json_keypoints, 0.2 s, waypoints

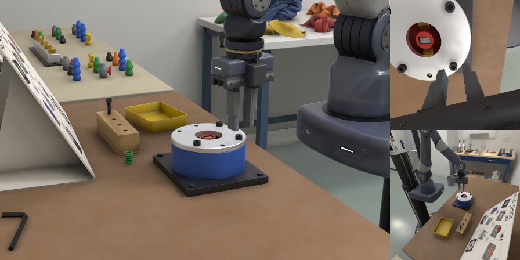R 410 50 969, 1 0 -100, -99 -12 -1, 25. Base. Camera 1042 947 1329, -48 -81 -33, -86 51 0
{"arm": {"points": [409.4, 50.5, 1088.7, 432.6, 52.9, 968.9, 388.3, 47.8, 968.5]}, "base": [0.0, 0.0, 0.000]}

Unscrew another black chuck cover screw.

{"arm": {"points": [410.8, 49.4, 1086.6, 433.6, 52.3, 966.7, 389.3, 46.9, 966.5]}, "base": [0.5, 0.7, 0.000]}
